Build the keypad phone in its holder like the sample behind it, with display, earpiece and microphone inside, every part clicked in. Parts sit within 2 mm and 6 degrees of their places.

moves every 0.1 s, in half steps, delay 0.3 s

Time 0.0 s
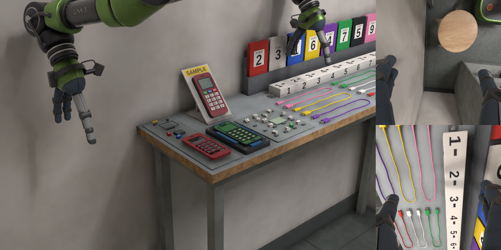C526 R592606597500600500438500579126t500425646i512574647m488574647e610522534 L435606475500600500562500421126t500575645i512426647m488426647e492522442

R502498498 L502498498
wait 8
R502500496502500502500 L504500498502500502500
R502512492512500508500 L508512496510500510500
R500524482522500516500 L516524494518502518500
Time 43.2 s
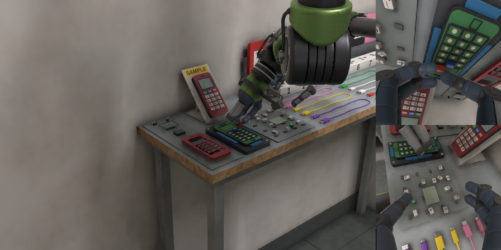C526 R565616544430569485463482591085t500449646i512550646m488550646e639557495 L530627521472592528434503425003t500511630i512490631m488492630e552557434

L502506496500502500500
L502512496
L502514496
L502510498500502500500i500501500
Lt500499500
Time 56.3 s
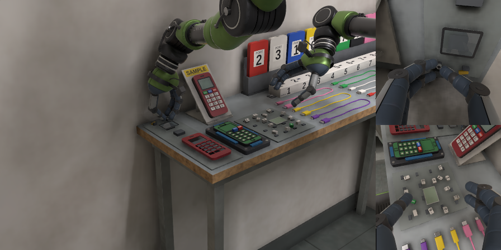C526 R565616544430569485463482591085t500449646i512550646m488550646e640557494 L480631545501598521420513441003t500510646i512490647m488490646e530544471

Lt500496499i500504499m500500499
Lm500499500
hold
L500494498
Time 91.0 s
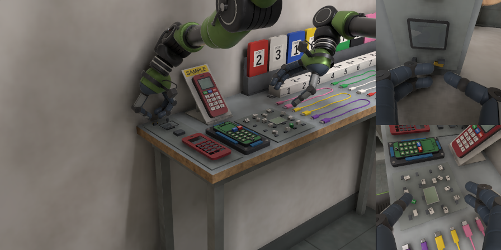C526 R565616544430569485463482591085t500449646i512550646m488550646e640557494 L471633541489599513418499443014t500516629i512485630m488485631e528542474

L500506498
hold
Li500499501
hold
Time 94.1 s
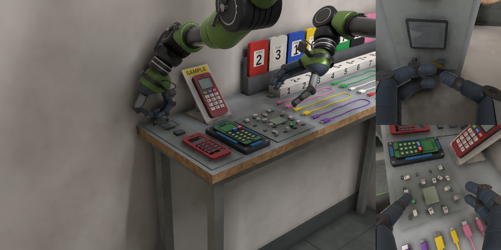C526 R565616544430569485463482591085t500449646i512550646m488550646e640557494 L471632541489599513417499444009t500513629i512487631m488488631e528542473

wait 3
L502506500504508496500
L502516502508514494500
L504520502508514494500
L504516502506508496500
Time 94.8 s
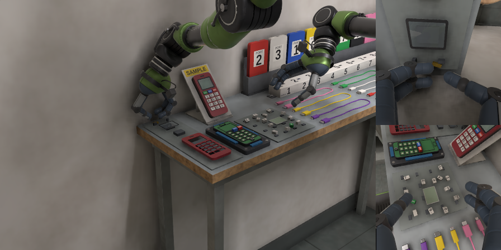C526 R565616544430569485463482591085t500449646i512550646m488550646e640557494 L471632541489599513417499444014t500516629i512485631m488485630e528542473

L502510502
hold
hold
hold
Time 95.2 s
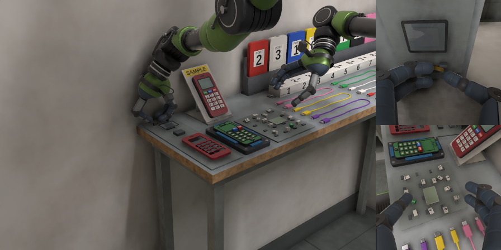C526 R565616544430569485463482591085t500449646i512550646m488550646e640557494 L472635542494598518413503450014t500516629i512485631m488485630e528543472

L502502498i500499500
L502504498500502500500
hold
hold
hold
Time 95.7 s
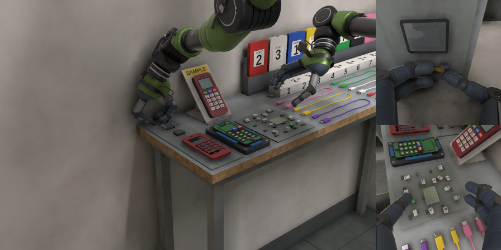C526 R565616544430569485463482591085t500449646i512550646m488550646e639557494 L472635542494598518413504450014t500516629i512485630m488485630e528542472

L500496498500510498500t500498499i500500501m500501499
L500492496502518496500t500495497i500503499m500504498
L500494496502520496500t500491495i500505498m500506497
L500496498502516498500i500506498m500506498
L502502498t500504503i500498502m500498502
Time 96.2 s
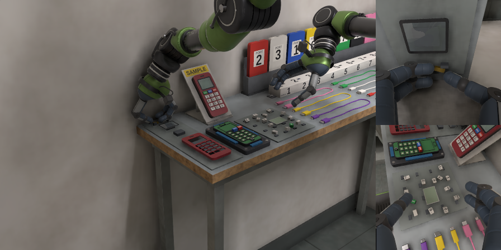C526 R565616544430569485463482591085t500449646i512550646m488550646e639557494 L472636542495598518412505452014t500516629i512485630m488485630e528543472

L502504498
hold
Lt500502501
hold
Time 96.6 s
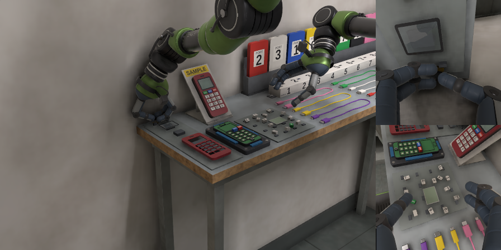C526 R565616544430569485463482591085t500449646i512550646m488550646e640557494 L472635542499598519408507462002t500509626i512490629m488490628e528544469

Li500497502
L500498498
Li500496502
Li500496502
hold
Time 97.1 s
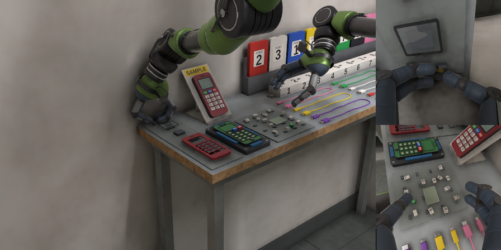C526 R565616544430569485463482591085t500449646i512550646m488550646e639557494 L472635542499598519408507462011t500515629i512488629m488486631e528544469

hold
hold
L502500498i500500501
L502500500502500500500i500502500
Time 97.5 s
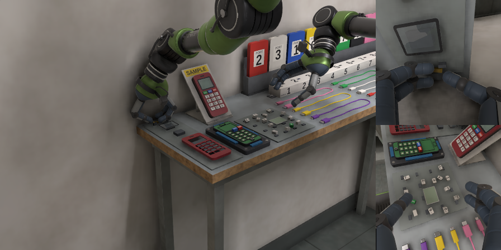C526 R565616544430569485463482591085t500449646i512550646m488550646e639557494 L472635542499598520408507462012t500515629i512485630m488486631e528544469

Li500502499
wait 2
L502492498t500504500i500498500m500497500
L502482500502500498500t500506500i500496500m500496500
L510478510516496490500t500507500i500494500m500494500
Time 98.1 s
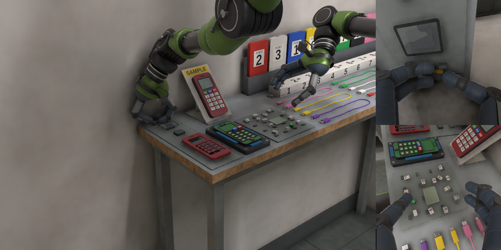C526 R565616544430569485463482591085t500449646i512550646m488550646e640557494 L472636542499598520408507462012t500515629i512486631m488486631e528544469

L520478518532492480500t500504500i500496500
L526486522540490474500t500501500
L524494522540490476500m500499500
L516506514528492484500
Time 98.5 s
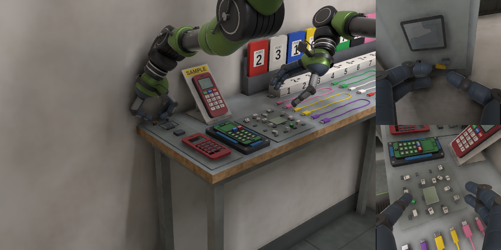C526 R565616544430569485463482591085t500449646i512550646m488550646e640557494 L473633544502597525409512461022t500521629i512481631m488482631e529545467

L508514506
L506512500
L504508496
L506502492
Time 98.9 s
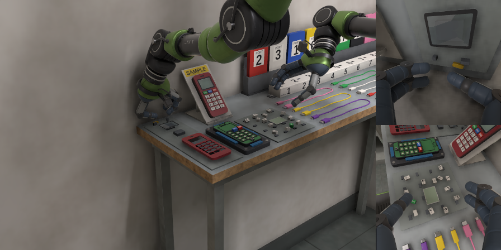C526 R565616543430569485463482591085t500449646i512550646m488550646e640557494 L477633547512589545414531461024t500521629i512480631m488480631e530548461

L506500490
L506500490
L504500492
Lt500501501
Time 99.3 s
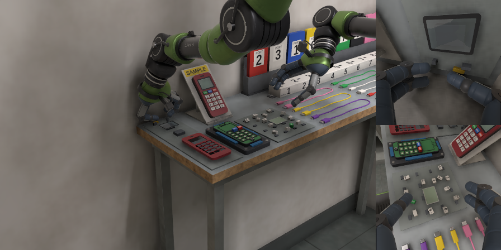C526 R565616544430569485463482591085t500449646i512550646m488550646e639557494 L477634547512588546414532461023t500521629i512480631m488480631e530548461

L502498496
L500492500
L498486500498502500500t500500501
L488480494484506510500t500496498i500503499m500503499
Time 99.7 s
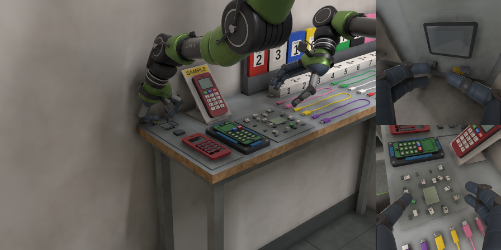C526 R565616544430569485463482591085t500449646i512550646m488550646e639557494 L478634546512588546414532461023t500521629i512480631m488480631e531549460

L480480486470512522500t500490495i500507497m500507497
L476488480462514528500t500497500i500503500m500503500
L478496480464514528500t500495498i500504499m500504499
L484498486476510520500t500489494i500509496m500509496
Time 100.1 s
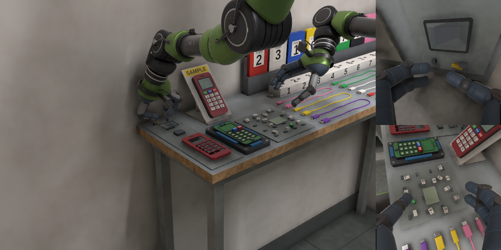C526 R565616544430569485463482591085t500449646i512550646m488550646e639557494 L477632545510591541412528461020t500519629i512482630m488481630e531549460

Lt500502502i500500501m500500501
L498498496496502504500i500497502
hold
hold
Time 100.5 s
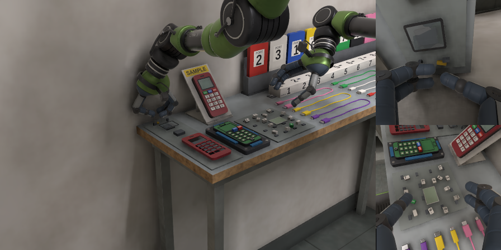C526 R565616544430569485463482591085t500449646i512550646m488550646e639557494 L473631542499597523407507465003t500509624i512489628m488489627e530547465

L500504498500494498500t500502500i500498500m500498500
L500508498500488498500i500498500m500498500
L500512496498484496500
L500512496498484496500
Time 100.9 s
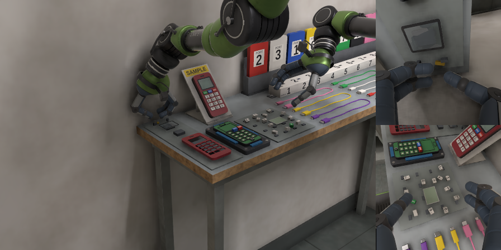C526 R565616544430569485463482591085t500449646i512550646m488550646e640557494 L473632542498598522407506465015t500517630i512485630m488485630e530547465

L500512498498488498500
L500512498
L502510498500496500500
hold
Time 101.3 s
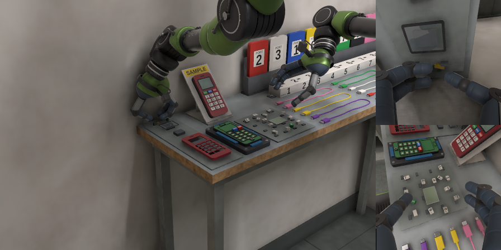C526 R565616544430569485463482591085t500449646i512550646m488550646e639557494 L472634542499598520411508456017t500518629i512483630m488483630e529545469

L502502498
hold
hold
Lt500501501
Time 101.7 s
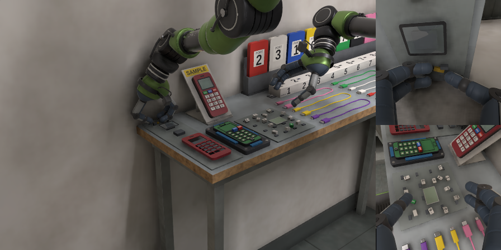C526 R565616544430569485463482591085t500449646i512550646m488550646e640557494 L472636542498598520411508454017t500518629i512483630m488483630e528544470

Lt500497501i500504500m500504500
Lt500496500m500505500
Lt500495500i500505500
Lt500495500i500505500m500505500
L500500498i500505500m500505500
Lt500501501i500499500m500505500
Li500500499m500505500
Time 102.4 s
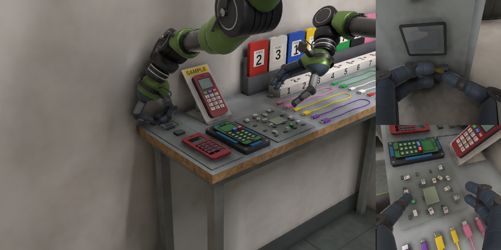C526 R565616544430569485463482591085t500449646i512550646m488550646e639557494 L472636542498598520411508454010t500514629i512487630m488487630e528544470

Lt500500501i500501499m500502500
Lt500498499i500503499m500500499
hold
Lt500498499
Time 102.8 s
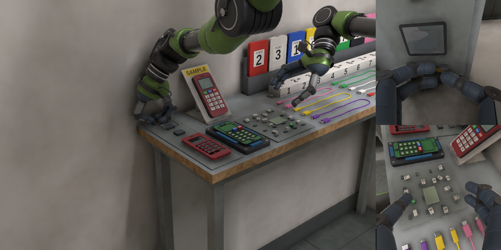C526 R565616544430569485463482591085t500449646i512550646m488550646e639557494 L472636542498598520411508454005t500512629i512488631m488493631e528544470

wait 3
L500498498
L500496500
hold
L500492500
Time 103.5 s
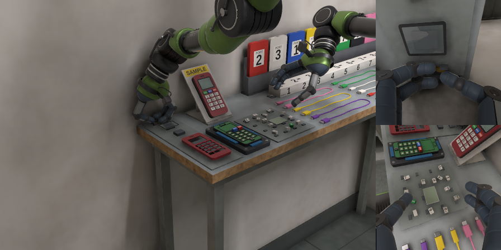C526 R565616544430569485463482591085t500449646i512550646m488550646e639557494 L472636542498598520411508454004t500511629i512488631m488493630e528544470

L502488500
L502486498
L502482498
L502482498
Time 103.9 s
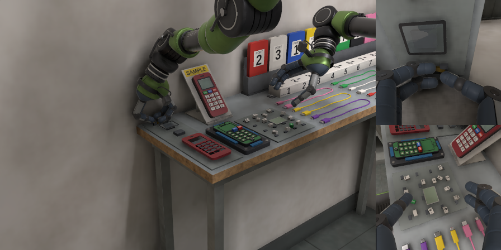C526 R565616544430569485463482591085t500449646i512550646m488550646e639557494 L472635542498598520411508454004t500511629i512488631m488493630e528544470

L502482498
L502488498
hold
hold
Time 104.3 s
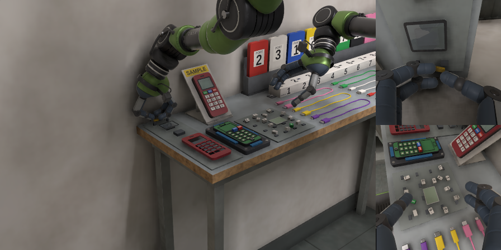C526 R565616544430569485463482591085t500449646i512550646m488550646e640557494 L472633542498598520411508454004t500511629i512488631m488493630e529545468

hold
L510492486500504502500
L522486472502510504500
L536484456502514506500
